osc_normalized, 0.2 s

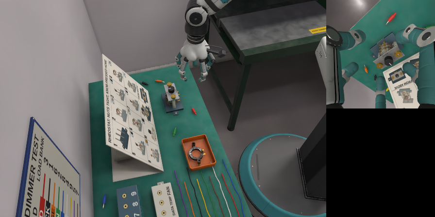R 606 1 204, 2 1 -100, 95 32 2, 79, tips 0 -48 147, 45 -15 146, 28 38 147, -28 38 146, -45 -15 146. Camera 555 717 884, 16 -60 -78, -98 -17 -7

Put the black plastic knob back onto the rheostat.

[-0.030, 0.003, 0.020, 0.000, 0.000, 0.000, -0.26, 0.000, -0.046, 0.000, 0.038, -0.014, 0.000, 0.026, 0.036, 0.000, -0.025, 0.036, 0.000, -0.044, -0.015, 0.000]
